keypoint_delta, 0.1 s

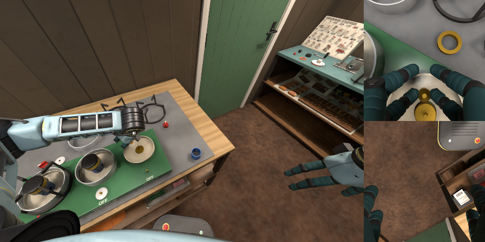R 371 392 104, 0 100 -1, -99 0 11, 112, tips 19 -66 131, 19 66 131, -19 66 131, -19 -66 131. L -240 504 319, -42 87 27, 55 0 84, 13, tips 19 14 131, 19 -14 131, -19 -14 131, -19 15 131. Base. Camera 612, 0 77 64, 100 0 0

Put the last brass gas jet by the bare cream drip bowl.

R500500500i500500500m500500500r500500500 L503501499502500504497500497t500499500i500500500m500511496r500489496 B500500500
